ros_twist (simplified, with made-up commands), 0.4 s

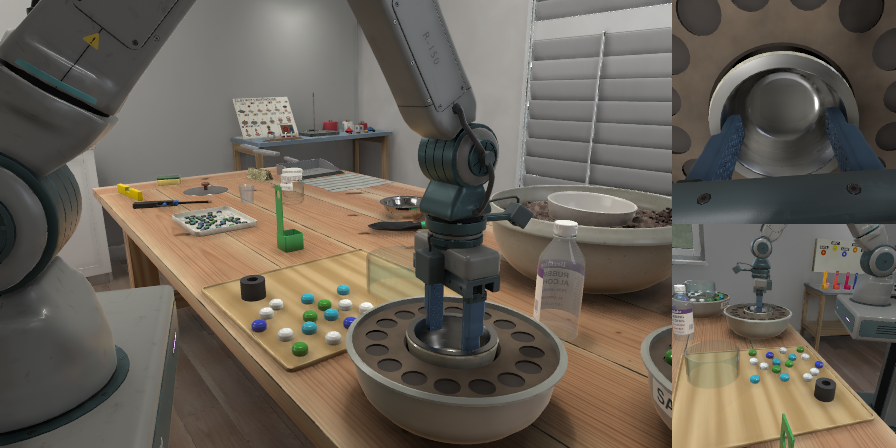R 506 64 97, 1 0 -100, 15 -99 0, 65. Camera 235 -447 398, 23 94 -27, 97 -25 -2

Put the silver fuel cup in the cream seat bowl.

twist: {linear: {x: -0.002, y: 0.000, z: 0.000}, angular: {x: -0.01, y: 0.00, z: -0.02}}
gripper: {position: 0.055}
